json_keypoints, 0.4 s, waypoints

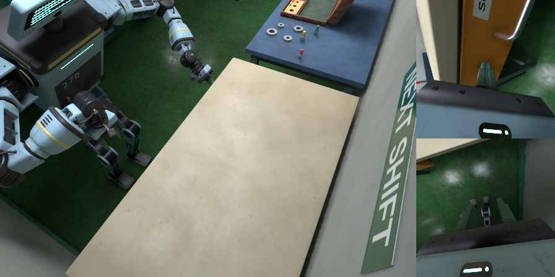R 427 -182 929, 1 0 -100, 0 -100 0, 50. L 543 431 739, 78 0 -62, -62 0 -78, 0. Base. Camera 1056 -452 1730, -32 47 -82, 86 50 -5
{"right": {"points": [426.1, -181.2, 1049.0, 427.4, -146.7, 928.9, 427.2, -216.7, 929.2]}, "left": {"points": [449.2, 430.0, 813.9, 537.0, 430.6, 731.5, 549.4, 430.6, 747.1]}, "base": [0.0, 0.0, 0.000]}

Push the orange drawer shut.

{"right": {"points": [426.7, -181.2, 1048.6, 427.9, -146.7, 928.5, 427.8, -216.7, 928.7]}, "left": {"points": [434.4, 429.3, 818.9, 509.8, 430.7, 720.8, 547.1, 430.1, 767.8]}, "base": [0.1, 0.0, 0.000]}
